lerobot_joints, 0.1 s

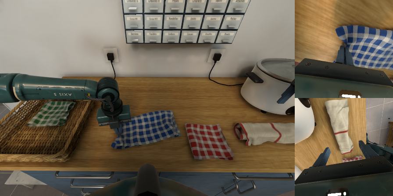R joints 108 85 -98 100 -87 100 -75, 387 -479 1055, 0 0 -100, -100 0 0, 90. L joints 91 36 -105 111 -94 77 -94, 401 117 920, -1 0 -100, 17 -99 0, 3. Torso joints 424. Base. Head 0 42. Camera 113 0 1359, 74 0 -67, 0 -100 0
{"right_j1.pos": 108.3, "right_j2.pos": 85.0, "right_j3.pos": -98.1, "right_j4.pos": 99.8, "right_j5.pos": -86.6, "right_j6.pos": 99.5, "right_j7.pos": -74.8, "right_grip.pos": 82, "left_j1.pos": 91.0, "left_j2.pos": 35.8, "left_j3.pos": -104.6, "left_j4.pos": 111.5, "left_j5.pos": -94.1, "left_j6.pos": 76.9, "left_j7.pos": -94.1, "left_grip.pos": 3, "t1.pos": 424.1, "forward.pos": 0.0, "left.pos": 0.0, "turn_left.pos": 0.0, "pan.pos": 0.1, "tilt.pos": 42.0}

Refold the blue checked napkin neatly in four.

{"right_j1.pos": 108.3, "right_j2.pos": 85.0, "right_j3.pos": -98.1, "right_j4.pos": 99.8, "right_j5.pos": -86.6, "right_j6.pos": 99.5, "right_j7.pos": -74.8, "right_grip.pos": 82, "left_j1.pos": 92.4, "left_j2.pos": 35.6, "left_j3.pos": -103.4, "left_j4.pos": 111.8, "left_j5.pos": -92.3, "left_j6.pos": 78.4, "left_j7.pos": -93.9, "left_grip.pos": 0, "t1.pos": 424.2, "forward.pos": 0.0, "left.pos": 0.1, "turn_left.pos": 0.0, "pan.pos": 0.1, "tilt.pos": 42.0}
